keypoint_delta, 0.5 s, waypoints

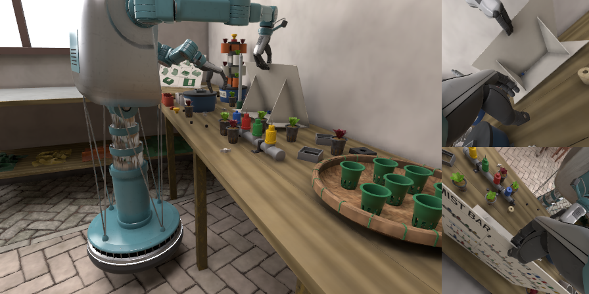R 218 62 1266, 44 87 21, -79 49 -38, 0, tips 13 39 123, 21 51 125, 5 51 125. L -14 166 1281, 16 98 7, -89 17 -43, 50, tips 15 -14 125, 24 -79 126, 6 -79 126. Base. Camera 1078, 0 34 94, 100 -1 0

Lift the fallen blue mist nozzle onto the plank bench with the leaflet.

R496501498501499500501499500t505531484i499484493m499483490 L532542505481498490490507495t500500500i500500500m500500500 B500500500
